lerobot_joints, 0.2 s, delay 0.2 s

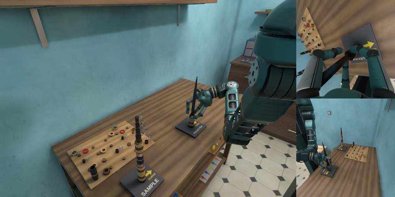R joints 70 22 92 77 -104 121, 378 -285 99, 42 36 -83, -80 -28 -53, 27, tips 0 -19 151, 20 11 152, -20 12 152. Torso joints 610. Base. Camera 110 446 625, 53 -69 -49, -80 -60 -3
{"j1.pos": 69.7, "j2.pos": 21.9, "j3.pos": 91.6, "j4.pos": 77.0, "j5.pos": -104.0, "j6.pos": 121.3, "grip.pos": 18, "thumb_x.pos": 0.0, "thumb_y.pos": -18.6, "thumb_z.pos": 150.6, "index_x.pos": 19.9, "index_y.pos": 11.5, "index_z.pos": 151.8, "middle_x.pos": -20.4, "middle_y.pos": 11.8, "middle_z.pos": 152.1, "t1.pos": 609.7, "forward.pos": 0.0, "left.pos": 0.0, "turn_left.pos": 0.0}

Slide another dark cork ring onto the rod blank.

{"j1.pos": 69.6, "j2.pos": 21.9, "j3.pos": 91.5, "j4.pos": 76.9, "j5.pos": -104.0, "j6.pos": 121.2, "grip.pos": 8, "thumb_x.pos": 0.0, "thumb_y.pos": -18.5, "thumb_z.pos": 150.6, "index_x.pos": 14.6, "index_y.pos": 8.9, "index_z.pos": 150.0, "middle_x.pos": -14.0, "middle_y.pos": 8.7, "middle_z.pos": 149.7, "t1.pos": 609.7, "forward.pos": -0.2, "left.pos": 0.0, "turn_left.pos": 0.0}
